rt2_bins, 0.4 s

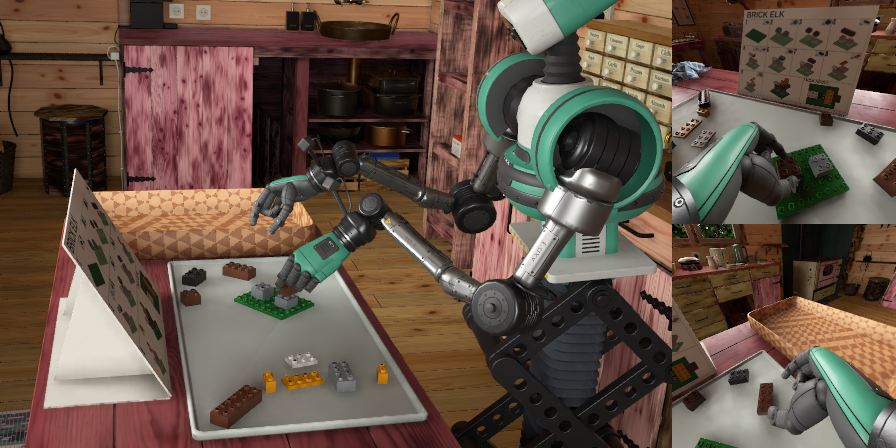R 562 -252 118, 47 39 -79, 64 -76 0, 29, tips 15 17 124, 15 77 125, 7 44 75, -10 40 66, -21 39 59. L 512 -64 62, 42 -40 -82, -68 -73 1, 15, tips 15 -25 124, 15 -66 125, 6 -45 63, -10 -43 56, -22 -42 51. Base. Camera 556 1507 711, -8 -95 -32, -100 7 4

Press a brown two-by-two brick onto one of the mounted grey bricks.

0 128 128 128 128 128 128 180 128 128 128 128 128 128 128 128 128 128 128 128 128 128 128 129 128 120 128 128 128 254 128 128 128 128 128 128 128 128 128 128 128 128 128 128 128 128 128 128
